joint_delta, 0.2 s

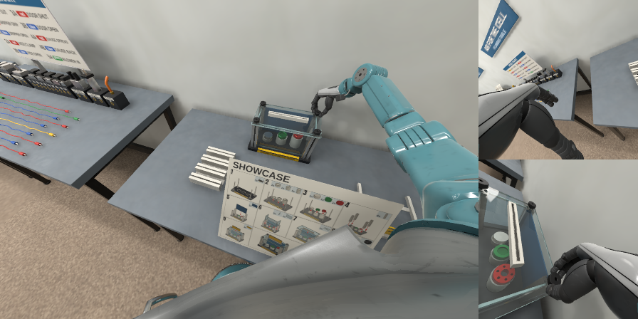R joints 53 53 -21 53 65 -64 -23, 575 -562 961, 0 0 -100, 100 5 0, 20, tips 15 29 124, 25 64 125, 6 65 125. L joints 67 70 -18 118 77 -105 34, 424 377 1212, 0 0 -100, -100 0 0, 96, tips 15 12 123, 21 -106 124, 4 -106 125. Torso joints 342. Base. Head -20 52. Camera 128 -26 1391, 58 -21 -79, -34 -94 0

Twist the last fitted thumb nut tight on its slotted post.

R440490538620300475837486t501513496i499493498m500493497 L503500500500501498500500 T499 B500500500
